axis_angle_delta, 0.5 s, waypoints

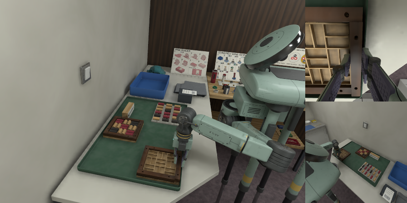R 478 247 50, 0 2 -100, -100 0 0, 21. Base. Camera 515 989 741, 13 -88 -46, -98 -18 6

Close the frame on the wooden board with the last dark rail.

position: 0.0 0.0 -0.6; rotation: -0.11 -0.48 0.87 0.1; gripper: 1.5
base: 0.0 0.0 0.0
